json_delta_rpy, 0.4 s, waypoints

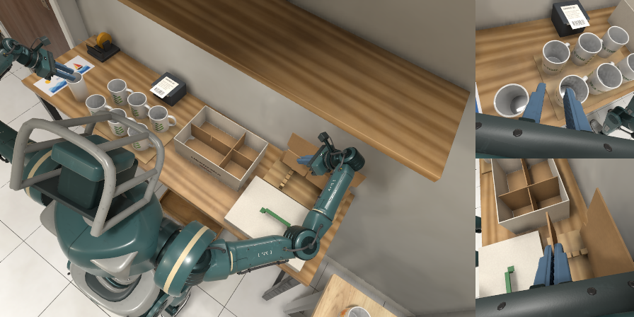R 573 -339 223, 9 63 -77, 99 -14 1, 2. L 407 609 215, 55 -40 -73, -59 -81 0, 28. Base. Camera -72 -333 1149, 48 18 -86, 51 -85 11

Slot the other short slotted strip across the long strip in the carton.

{"right": {"position": {"x": -4.9, "y": 160.0, "z": 3.1}, "rotation": {"roll": 0.6, "pitch": 0.0, "yaw": -25.2}, "grip": 0.00}, "left": {"position": {"x": 0.1, "y": 0.1, "z": 0.0}}}
